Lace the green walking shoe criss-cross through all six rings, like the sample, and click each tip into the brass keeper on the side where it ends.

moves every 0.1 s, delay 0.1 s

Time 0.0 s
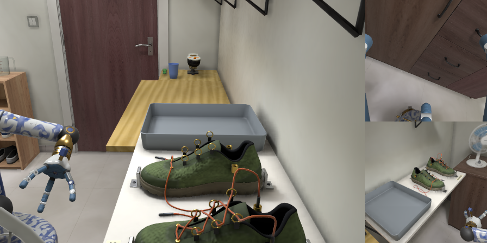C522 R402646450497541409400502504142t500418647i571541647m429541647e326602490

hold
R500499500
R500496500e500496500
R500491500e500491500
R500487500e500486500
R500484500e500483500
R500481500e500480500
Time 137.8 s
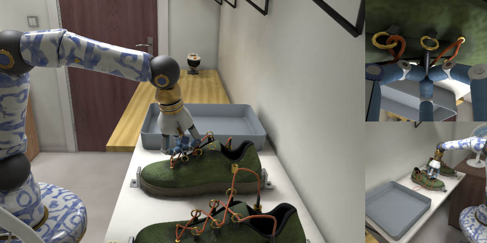C522 R506600442517593533404508527003t500490632i509506633m493504631e414531422

R500500501i499498499
Rm499500501
hold
hold
R501501499
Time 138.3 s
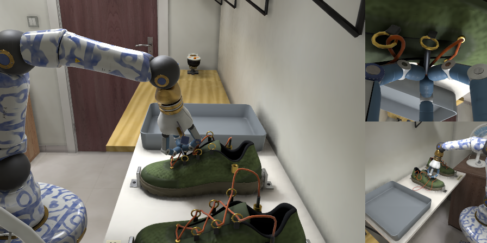C522 R506600443517593533404508527003t500490633i509506633m494504631e414531422

R501501497499500500500
R501501495497500499500
R501501493495500497500
R501500493492500496500
R501500492489499494500
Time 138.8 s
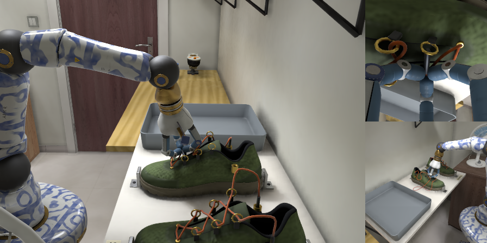C522 R506601440520594526404513526003t500490633i509506633m493504632e412530423

R500499492487499493500
R500498493487499493500
R500498494487500493500
R500498494489500493500
R500498497493499496500
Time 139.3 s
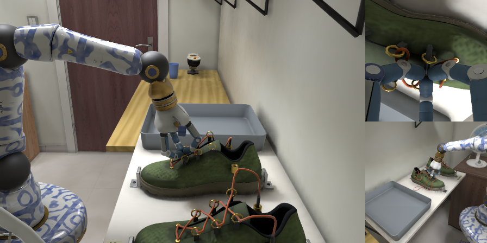C522 R507600435532595505407531520004t500489633i509507633m493504632e406528429

hold
R500500499499500500500
hold
R500499500
Rt500500499i500498499m499501500
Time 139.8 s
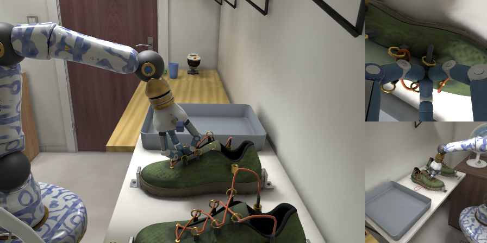C522 R507600435533594502407532519004t500489633i509507633m493504632e405528430

Rt500498499i503499499m496502500
Rt500496500i504500499m494503501
Rt500496500i504501499m495503501
hold
Ri502501500
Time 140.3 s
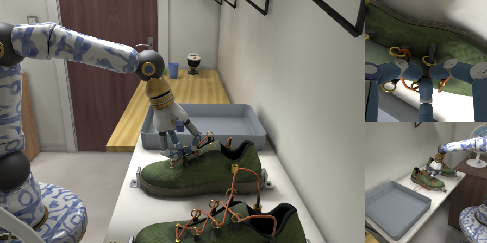C522 R507600435533594502407532519013t500485633i512507632m487507632e405528430

R499498500
R499496500
R499494498
R499491497
R499490496
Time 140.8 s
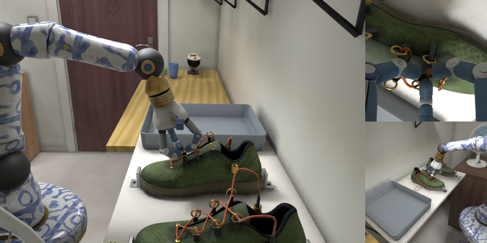C522 R506597434533594503407532519015t500485632i514508632m487507633e404528430

R499490495
R499492495
R499495496
R499497498
hold
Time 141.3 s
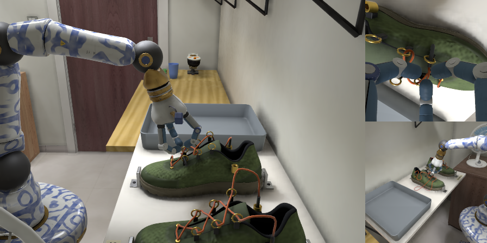C522 R506594432533594502407532519015t500485632i514508632m487507633e403527430

hold
R500499499505504501500
R500499497510508503500
R501499495512510504500
R500499494514511504500
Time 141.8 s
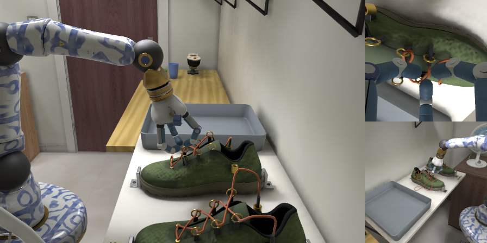C522 R506593431530595510409526531015t500485632i514508632m487507633e405528428

R500499493515511504500
R500499492515511505500
R500501492514511505500
R500502492514511505500
R499502493515512505500
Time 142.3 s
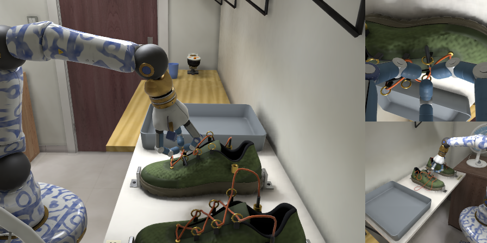C522 R506593428527592528415509553015t500485632i514508632m487507633e409529423

R500503493515512504500
R499504493514511504500
R499504493514511504500e502503486
R500504494515511505500e502503486
R500504493515511505500e502503489
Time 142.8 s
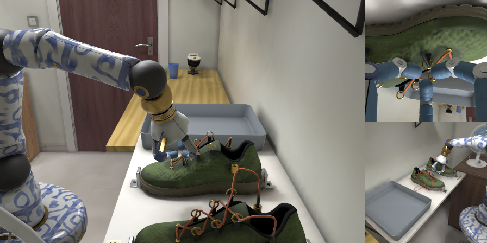C522 R505595425528583548431483570015t500485632i514508632m487507633e410531417

R499505494514511504500
R499505494514512504500
R499505494514511504500
R500505495515511505500
R499506495515511505500
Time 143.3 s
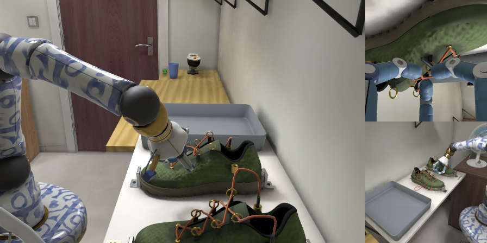C522 R505597422532572561447460575015t500485632i514508632m487507633e411532412

R499506495514511504500
R499506496514512504500
R500505497515512504500
R500504498514510504500
R500503499511508504500
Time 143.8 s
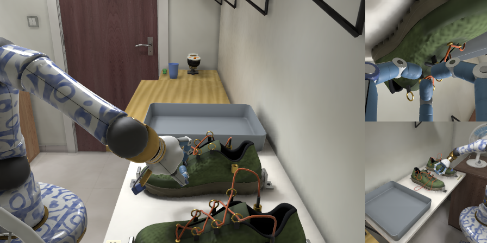C522 R505600421542556571469435569015t500485632i514508632m487507633e411533408

R500501500506505502500
R500500501
hold
hold
R501501504496499496500
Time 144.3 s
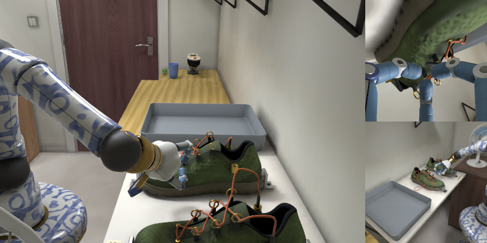C522 R505601421544553572473431567015t500485632i514508632m487507633e411533408

R503503508493498491500
R505505512491498488500
R506506512489498486500
R506506511490498487500
R506506509491498489500
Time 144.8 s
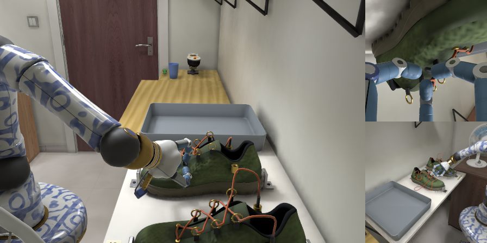C522 R508603426553554566458450575015t500485632i514508632m487507633e408531412

R505505506495499493500
R503503505
Ri500500501
hold
R502501502500500500500
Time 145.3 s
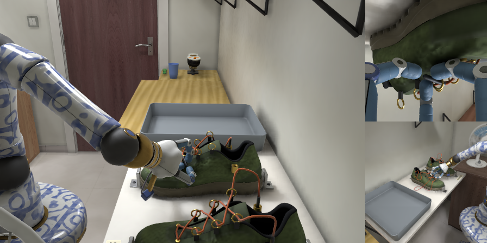C522 R510605428556553564454456577014t500485632i513508632m487507633e408531413

Rt500505500i496498501m504498500
hold
Rt500505500i496497500m504497500
Rt500499500i500499500m501500500
Rt500503498i497497498m505498497
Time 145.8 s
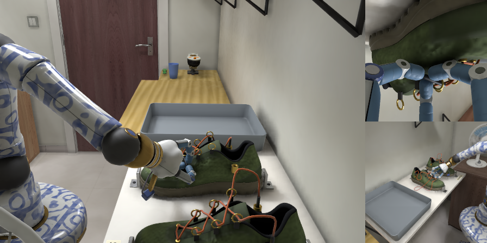C522 R510605428555553564454456577007t500489633i509506632m489506633e408531413

Rt500506496i493495495m508496494
Rt500508495i491494493m510494492
Ri491495494
Rm509495494
hold
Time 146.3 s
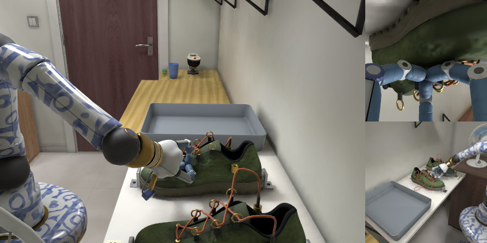C522 R510605428555553564454456577004t500491631i508505631m491505632e408531413

Rt500505497
hold
hold
R501501498
R501501496
R502502492i493495496m508496495
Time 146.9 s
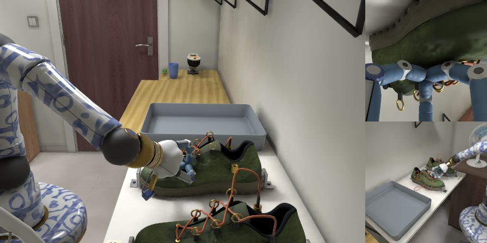C522 R510605427555553564454456577004t500491632i508505631m491505632e409531412

R502503490t500504498i495496497m507497496
R502502490
R501501492500501500500
R501502491499505504500i494497496
R502504489498509508500
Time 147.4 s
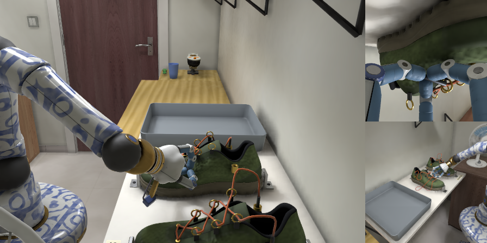C522 R511606423556554563455455578004t500490632i509505632m491505633e410532410

R502506489498512510500
R501508488498514511500
R499510487498515512500
R498510488498514512500
R496509488498514512500
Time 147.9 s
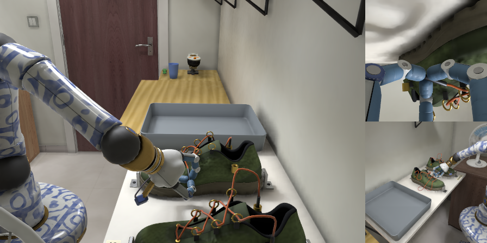C522 R511611415557568546487452587004t500490632i509505632m491505633e409531415

R494509489498515512500
R491507490498515512500
R490505490498514512500
R488505491498514512500
R487504492497514513500
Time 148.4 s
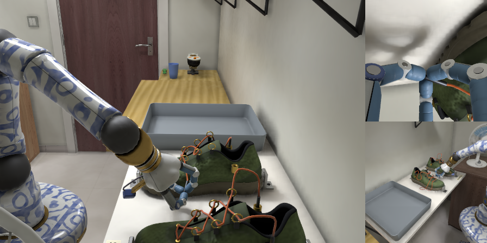C522 R506615409550582529521456587004t500490632i509505632m491505633e407529420

R486502493497514513500m507496495
R485501493498515512500t500505497i492496495
R485501495498515512500t500506496i492496494m508495494
R484502496498514512500t500505497i493496495
R485502497498514512500t500506496i492496494
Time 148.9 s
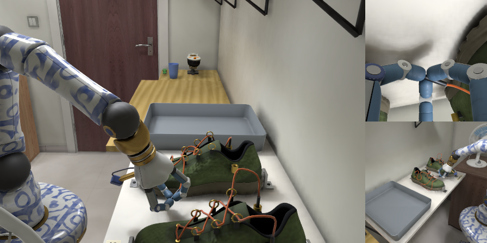C522 R499617406538591515550466580004t500491632i509505632m491505633e404528425

R485502497498515513500t500505496i493496495
R485502498498515513500t500504497i494497496m506497496
R485502499498514512500m507496495
R484503499498514512500
R484503500498514512500m506497495
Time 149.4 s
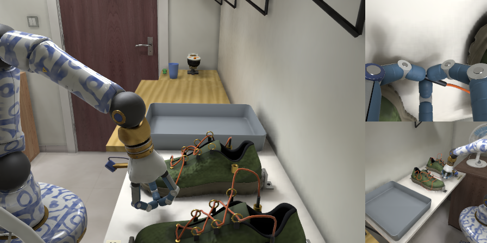C522 R489618404516599503577485562004t500490632i509505632m491505633e405528426

R485504501498514512500
R485504502498514512500
R485504502499513511500
R485504502499511509500
R486504502499507506500
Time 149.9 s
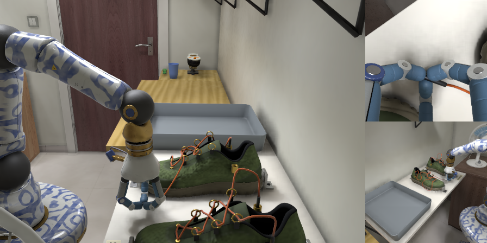C522 R480620405497600498591504542004t500490632i509505632m491505632e408529426

R488503502
R492502501
R495502501
R501502501
R506503501
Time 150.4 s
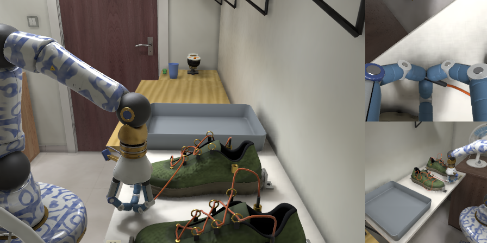C522 R476622405495600498592506540004t500490632i509505632m491505632e406528426

R510505502
R512508502
R510508502
R506506501
hold
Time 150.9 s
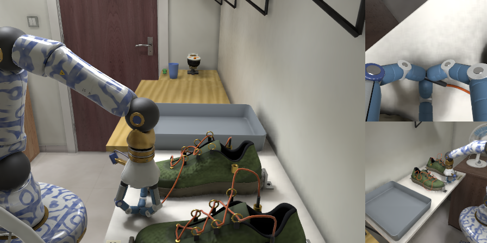C522 R481625406494600498592506540004t500490632i509505632m491505632e411530424

hold
hold
Rt500502498i497498498m503498498
Rt500499500i499500500m501500500
Ri501500500m499500500
Rt500499500i501501500m499501500
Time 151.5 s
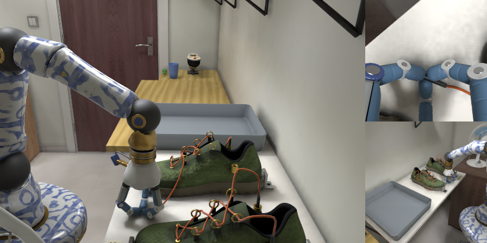C522 R481625406494600498592506540006t500489632i509505632m490505633e411530424

Rt500498499i502501499m498501499
Rt500497499i502502499m498502499
Rt500497500i503502500m497502500
hold
Rt500498501
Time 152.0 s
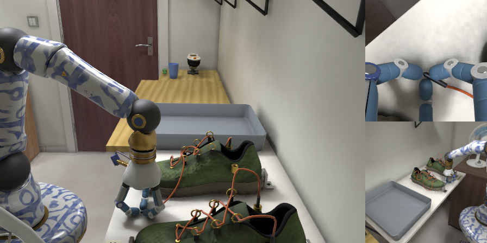C522 R481625406494600498592506540013t500486632i512507632m487507632e411530424

hold
R500498500
R501495500
R501493501500497499500
R501492501500491498500
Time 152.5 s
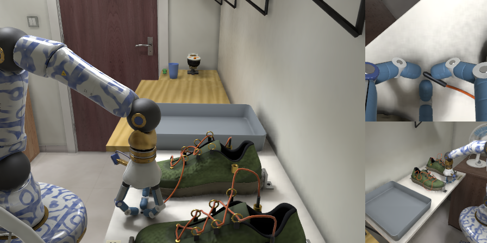C522 R481624406495600498591506540016t500484633i513508632m486508632e411529425

R501492501501486497500
R502492500501483497500
R503492500500482496500
R504493502500482496500
R504495503501482496500
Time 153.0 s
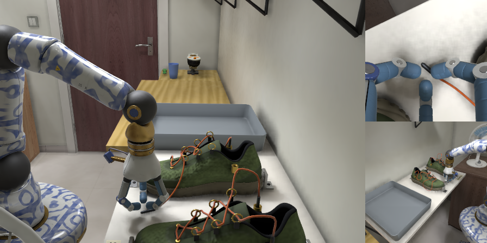C522 R483620407502600498574500567016t500484633i513508632m486508632e407528426

R506496503501482496500
R507497503500482496500
R507499503500482496500
R508501503501481496500
R508501503501481495500
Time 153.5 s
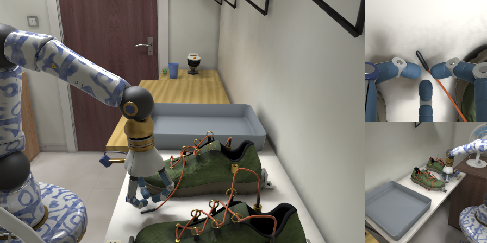C522 R487619409509600502547494588016t500484633i513508632m486508632e406528426

R507501503500482495500
R505502502500482496500
R504502501501483496500
R503501501501484496500
R501500501500489497500
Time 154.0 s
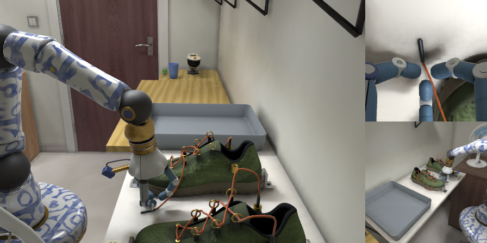C522 R490620410516599506518491598016t500484633i513508632m486508632e406528426

R500500500500495499500
hold
R500500500500500500500
hold
R500502500
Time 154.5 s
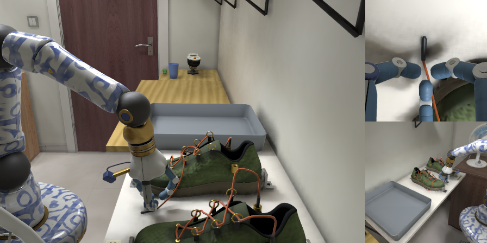C522 R490620410517598508511490599016t500484633i513508632m486508632e406528426

R500506498500501500500
R499510497500503500500
R499512497500503500500
R499511498500503499500
R499508499
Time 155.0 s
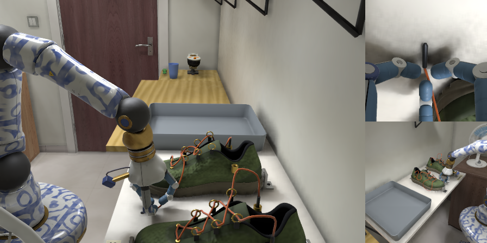C522 R490624409517598507514490599016t500484633i513508632m486508632e407529425

R500504500500502500500
hold
Ri501501501
hold
Rt500504501i497498501m504498500
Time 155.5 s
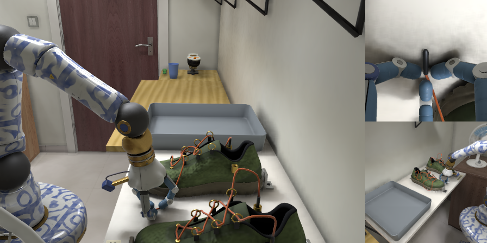C522 R490625409518598507516490598015t500484632i513508632m486508632e407529424

hold
Rt500504500i496498500m504498500
Rt500501499i498499499m502499499
Rt500503498i496498497m505498497
hold
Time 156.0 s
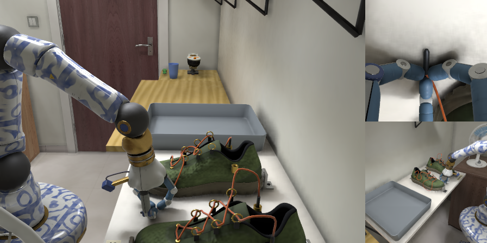C522 R490626409518598507516490598006t500489632i509506632m490506632e407529424

R500499500
R500497500t500501500i498498499m501499500
R500493500m499500500
R500488500
R500487500
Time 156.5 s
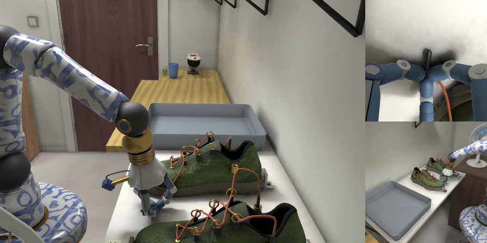C522 R489624409517598507516490598004t500489632i509506632m493505631e406528425

R500490500m500499500
R500495500
R500498500
hold
hold
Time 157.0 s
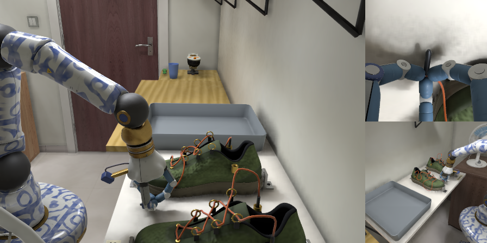C522 R490620409518598507516490598004t500489632i509506632m492504631e405528426

hold
R500498500501506499500
R501495501502512498500
R501492502502516498500
R502490503502517498500
R502488504503518498500
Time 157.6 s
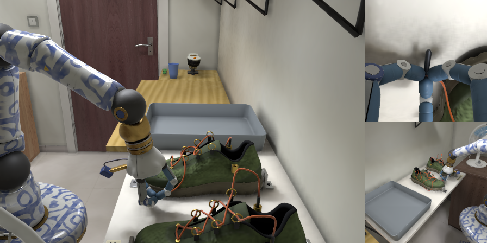C522 R490617410522597505537487592004t500489632i509506632m492504631e403527428

R502487505503518498500
R502487505503518498500
R503487506503518498500
R503487507503518498500
R502488508503518497500
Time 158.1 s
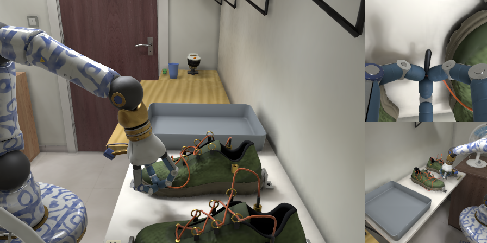C522 R492610413527596502565480573004t500489632i509506632m492504631e399527431

R502488509503518497500
R502489510503518498500
R503489510503518498500
R503490510503518498500
R503490510503518498500t500502499m501500499
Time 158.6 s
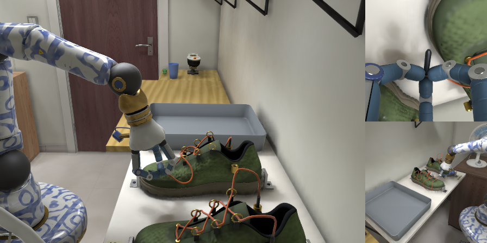C522 R493603418531595497586473543004t500489632i509506632m492504631e395526434

R503490511503518497500t500501500m501500500
R503491511503518497500
R503492511503518498500t500502499i497497498m502499499
R504492511503518498500m501499499
R505491511503519498500m502499499
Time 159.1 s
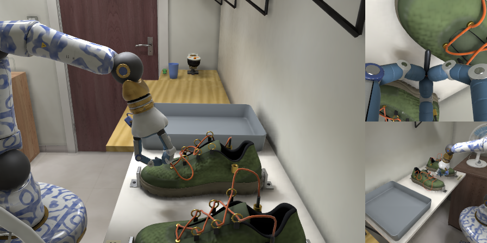C522 R495599424533594491594468511003t500490632i508506632m493504631e394526435

R506492511503518498500t500503499
R507493511503518497500i496497498
R507494510503518497500i497497498
R508494510503518497500m502499499
R511495509503518498500t500502499m501499500
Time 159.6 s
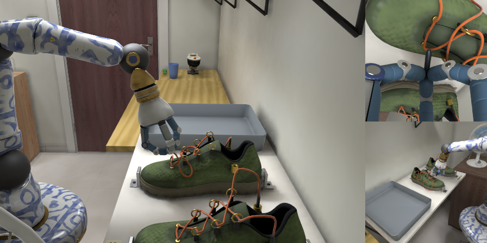C522 R499595429533593485591464480003t500490632i508506632m493504631e397526435

R512497508503518498500i498497498
R513499506503518497500i498498499
R514500505503519497500t500501499i499498499m499500500
R514501504504519497500
R514501503504518497500t500501500
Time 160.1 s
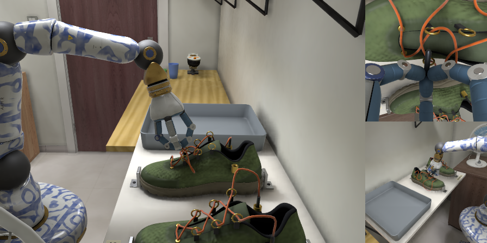C522 R507595433531593479575463445004t500490632i508506633m492504632e406528432

R512501502503516498500
R511502501502514498500
R508502501501508499500i499499499
R504501501
Rm500500501
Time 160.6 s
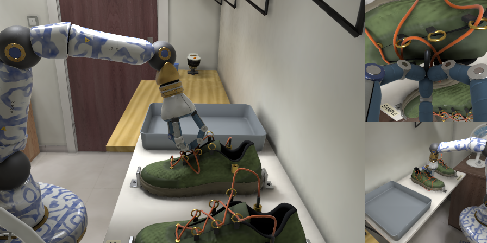C522 R511596433528593476564463433004t500490633i509506633m492504632e413530431

hold
hold
hold
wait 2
R502500500500501500500
R504501500
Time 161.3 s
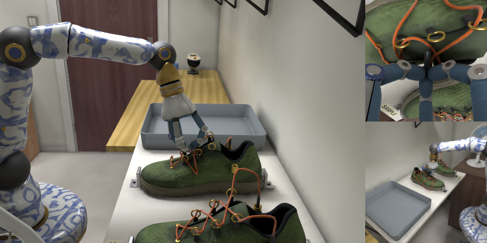C522 R511596433529593476564463433004t500490633i509506633m492504632e413530431

R506503500
R506503500
R505502501
R503502501
hold
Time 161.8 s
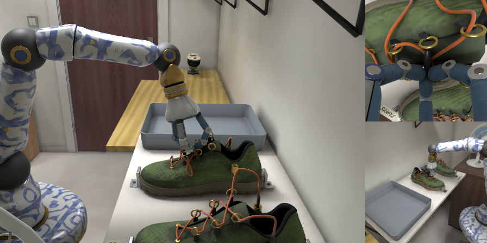C522 R514597434528593476564463433004t500490633i509506633m492504632e416531431

hold
hold
R501500502501500500500
R501500504
R502499506502499499500
R502498507504499499500
